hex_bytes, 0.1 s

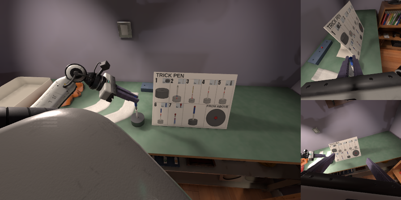R 310 52 21, 3 58 81, 90 34 -27, 128. L -73 370 404, 72 66 20, 27 0 -96, 14. Head 46 43. Camera 555, 0 68 73, 100 0 0

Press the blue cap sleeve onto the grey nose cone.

8008008008008008000007CC802835800800800FFF800800
